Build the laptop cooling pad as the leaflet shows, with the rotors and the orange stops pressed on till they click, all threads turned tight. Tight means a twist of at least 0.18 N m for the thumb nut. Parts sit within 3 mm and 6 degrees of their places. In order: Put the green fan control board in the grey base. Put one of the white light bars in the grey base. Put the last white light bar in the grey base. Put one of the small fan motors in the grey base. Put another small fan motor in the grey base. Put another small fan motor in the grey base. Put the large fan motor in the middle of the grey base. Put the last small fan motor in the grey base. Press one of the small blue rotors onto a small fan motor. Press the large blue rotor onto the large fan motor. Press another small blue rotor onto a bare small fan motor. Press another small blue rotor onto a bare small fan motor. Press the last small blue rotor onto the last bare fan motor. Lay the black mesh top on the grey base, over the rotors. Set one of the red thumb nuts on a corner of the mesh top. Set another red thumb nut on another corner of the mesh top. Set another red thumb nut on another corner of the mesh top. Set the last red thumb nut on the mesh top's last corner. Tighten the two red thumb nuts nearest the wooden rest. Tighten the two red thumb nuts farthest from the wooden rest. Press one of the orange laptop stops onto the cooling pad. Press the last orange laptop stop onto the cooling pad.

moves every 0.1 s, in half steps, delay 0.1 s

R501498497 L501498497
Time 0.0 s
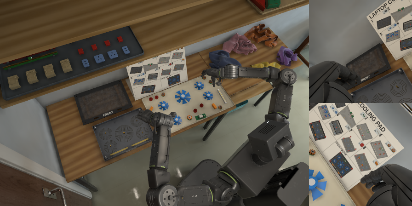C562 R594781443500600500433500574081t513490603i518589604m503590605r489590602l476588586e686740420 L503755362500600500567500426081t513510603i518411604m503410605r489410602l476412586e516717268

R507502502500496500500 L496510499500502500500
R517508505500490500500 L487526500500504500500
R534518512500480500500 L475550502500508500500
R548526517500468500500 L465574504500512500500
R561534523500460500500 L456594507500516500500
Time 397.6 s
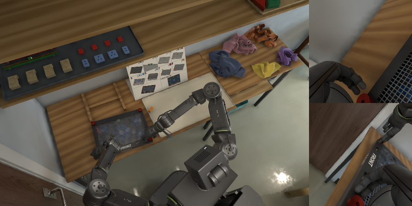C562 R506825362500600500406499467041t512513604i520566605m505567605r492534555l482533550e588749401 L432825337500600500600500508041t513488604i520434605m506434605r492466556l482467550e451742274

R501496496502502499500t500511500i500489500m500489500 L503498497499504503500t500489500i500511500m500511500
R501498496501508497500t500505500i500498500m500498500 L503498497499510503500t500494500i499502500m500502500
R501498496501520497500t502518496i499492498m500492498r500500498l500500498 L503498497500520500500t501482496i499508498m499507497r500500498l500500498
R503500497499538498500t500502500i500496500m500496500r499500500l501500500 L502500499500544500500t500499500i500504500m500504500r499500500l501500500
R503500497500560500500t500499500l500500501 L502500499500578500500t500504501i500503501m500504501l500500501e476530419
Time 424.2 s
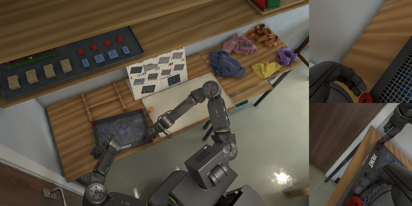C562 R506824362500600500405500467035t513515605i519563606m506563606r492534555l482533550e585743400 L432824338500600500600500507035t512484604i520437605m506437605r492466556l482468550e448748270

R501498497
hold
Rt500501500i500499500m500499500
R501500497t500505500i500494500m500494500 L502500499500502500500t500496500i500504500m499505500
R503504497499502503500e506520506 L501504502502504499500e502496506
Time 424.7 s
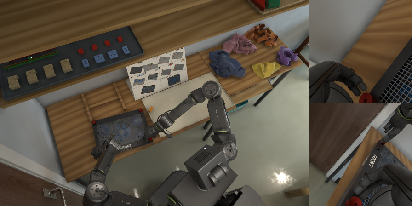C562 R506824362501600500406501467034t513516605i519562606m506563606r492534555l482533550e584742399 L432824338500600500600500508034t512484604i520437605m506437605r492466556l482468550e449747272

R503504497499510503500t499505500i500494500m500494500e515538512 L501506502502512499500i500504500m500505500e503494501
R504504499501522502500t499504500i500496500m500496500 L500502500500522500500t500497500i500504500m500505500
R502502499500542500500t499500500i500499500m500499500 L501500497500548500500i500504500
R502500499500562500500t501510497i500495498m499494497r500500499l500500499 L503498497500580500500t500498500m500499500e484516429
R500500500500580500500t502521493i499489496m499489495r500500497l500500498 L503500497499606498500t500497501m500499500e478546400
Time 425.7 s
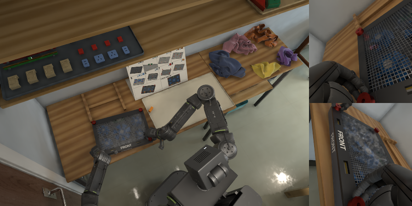C562 R506825362500600499411500545016t512525604i520553605m506555605r492534552l482533547e581757401 L432826338501600498556497417017t513475604i520445605m504445605r492466554l482467549e445752250

R501498497502576499500t503517494i498492497m499490496r500500498l500500498e410450461 L499496498504606501500t502475490m501516494r500500498l500500498
R503498497502576499500t504512496i499495498m499493497r500500498e406432448 L498496501504606501500t501479492i497513496m501514495r500500498l500500498
R504498499499580498500t503506498i499497499m500495498r500500498l500501498e402418431 L500496500504610499500t500485494i498510497m500511496r500500498l500500498
R502498499501586497500t503503500i499498500m500496499r500501498e401410418 L500496500503616497500t498491497i498507498m500507497r500500498l500500498
R502498499501590497500i499496499m500494498r500501499e410420413 L503496501503622497500t497494498i498505499m500506498r500500498
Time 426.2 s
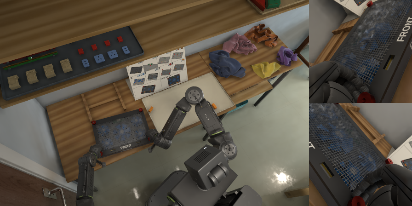C562 R506825361499600500450500587018t512525603i520554605m505557605r492534549l482534544e562746393 L432826338499600498479498402017t515475604i521445605m505446605r492467551l482467546e445758248

R502498499502592499500t502509498i499494498m499492497r500501500e422438415 L503496501503626497500t497496499i498504499m500504499r500500498l500499498
R504498499502588499500t501510497i499494498r499501499e438454426 L504496501503622497500r500499499
R504498499500564500500l500501499 L504496501501590497500t497494499i499507498m500506498r500499499
R504496499499536498500t500510497r500501499e479486471 Lt498492498i499508498m500507497l500499499
Rt500509498m500493498 Lt499490497r499499499
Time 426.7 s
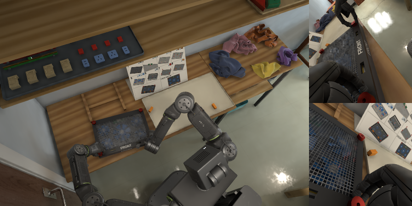C562 R505825361499600501507499600018t513524604i520554605m505556605r491535547l482535543e547734377 L432826338500600500415500447019t513476604i521445605m505445605r492466549l482466544e446766264

Rt500508498i499495499m500494498
Rt500510497i499494498m500493497 L504496499t499491498m500506498
Lr500499499
Rm500493498
L504496499t499492498i498506498r500499499
L504494499t499493498i498505498m500505498
Lt499494499i499504499m500504499
Rt499510497i499495499
Lt499492498i499505499m500505498
Rt499508498i499496499m500494498 Lt499493498
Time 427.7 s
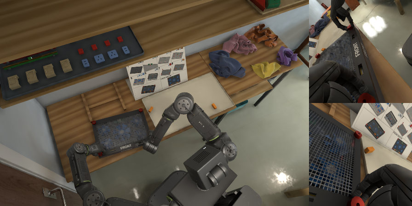C562 R505825361500600500510500599018t513524604i520554605m505556606r492536547l482535543e546733376 L432825338500600500413500451019t513477604i520445605m505446605r491464547l482465543e446766266

Rm500495498 Lt499496499i499504499m501504498r500500501
Rt498506498 Lt499497499m501503499l500500501
R504498499500498500500t499504499i500498499m500497499 Lt499498499i499502499m500502499
R504498499500496500500t500501500i500499500m500499500e498492494 L504494499500498500500t500499500i500501500m499500500r500500499l500500499
R504496499500490500500t500499500i500501500m500501500e498484488 L504494499500492500500t501500500i500499500m499499500l500500499
R504494501500480500500t500499500i500502500m500502500e504472486 L504492499500482500500t500501500i500498500m500499500
R504494501500464500500t500498500i500502500m500502500 L504492499500458500500t500502500i500498500m500498500
R504494501500440500500t500498500i500502500m500503500 L504494501501426502500t500502500i500497500m500497500
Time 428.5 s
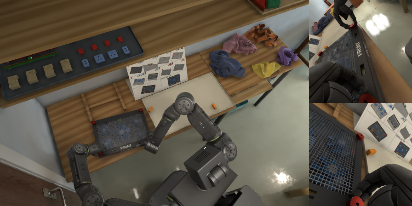C562 R505825361500600501503499600022t513522604i520556605m505557606r492536547l482535543e546730374 L432825338500600500416500445023t513479604i520443605m505444606r492464547l481465543e446766265

R504496499500422500500t500493500i500507500m500506500r500499502l500499501e539490533 L504496499501398502500t500505500i500493500m500493500r500501503l500500502e494476415
R504498499500412500500t499494500r500498505l500498504e553510556 L504498499500382500500i500494500l500501502
R504498499500414500500t499496500r500500504l500499503e564524569 L504498499502380499500i500497500r500501506l501502505
R504500501498418501500r500500502l501498503 L504498501504386499500m501499500l501501503
R503498501499422503500r500500502l501499503e570530562 L507496502504394501500r500501504e506452475
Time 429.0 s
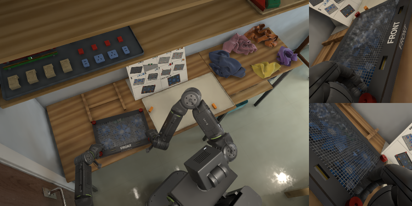C562 R506824361500600501449500586035t513516604i520563605m505564606r492535551l482534546e554729381 L432825338499600498477498403034t513484604i520437606m505437606r492466552l482467546e445760250

R502498499499424503500e578540566 L506496500502398499500r500500502l500500501e503482484
R502498499501424502500e585554568 L506496500502396499500r500500502l500500501e500510494
R503500501501420502500r500500502l500500501e592560563 L503496501503388501500l500500501
R503500501500414500500l500500501e596560557 L499496503503380503500l500500501
R503500501498410501500l500500501e590554545 L499496504503376503500l500500501
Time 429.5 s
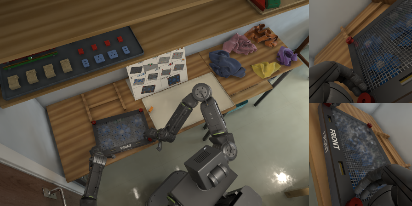C562 R506824361500600501410500544036t512515604i520563605m505564606r492534554l482532549e570737394 L433825338501600498552498415035t513484604i520437606m506437606r492466555l482467548e445756246

R503500503498410501500r500500501e577542532 L501496504501374504500l500500501e499496583
R503500503499410503500e555524519 L503498501501374502500e508470607
R503498501499410503500e532502506 L503498501499374503500l501500501e519442627
R500496500497428503500e513490500 L501496497497398503500e524440612
R496496501497458503500 L501494497497438503500
